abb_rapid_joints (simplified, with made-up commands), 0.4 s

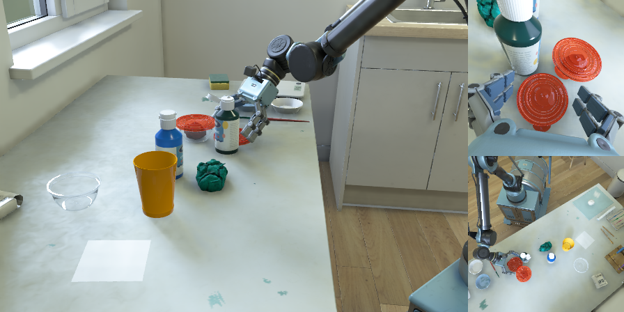R joints -2 27 132 45 86 93, 921 204 24, 3 71 -71, 100 -4 0, 120. Camera 11 938 498, 70 -57 -43, -63 -78 2
MoveAbsJ [-2.3,27.5,132.3,44.8,86.1,92.5], v10, fine, tool0;
g_MoveTo 119.8;

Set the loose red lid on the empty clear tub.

MoveAbsJ [-2.4,27.6,132.4,44.8,86.2,92.6], v10, fine, tool0;
g_MoveTo 97.8;
